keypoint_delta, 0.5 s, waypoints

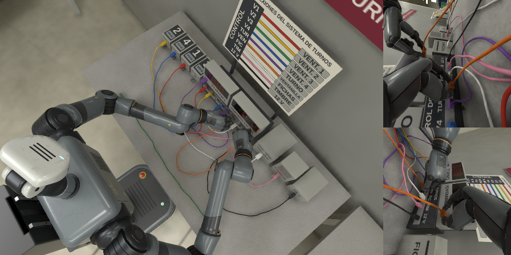R 236 1020 288, 56 72 42, -39 -22 89, 5, tips 14 32 123, 25 61 125, 6 45 63, -14 43 56. L 163 1115 387, 58 70 43, -75 25 61, 5, tips 14 -32 123, 25 -62 125, 6 -45 63, -14 -43 57. Base. Camera 1982, 0 95 30, 100 0 0

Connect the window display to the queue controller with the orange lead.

R505502505496499506500501498t503510497i499489496m500500500r500499501 L506502504504499497496501503t502489497i499510497m500500500r500500500 B500500500
